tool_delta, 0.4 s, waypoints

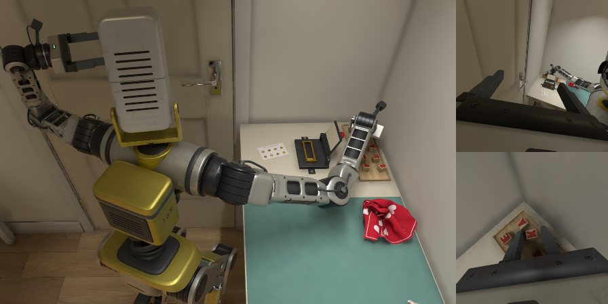R 495 939 990, 36 74 57, 85 0 -53, 36. L -379 530 916, 93 7 36, 35 12 -93, 110. Base. Camera 974, -2 72 69, 100 2 0

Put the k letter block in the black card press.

R500500501500500500464 B500500500
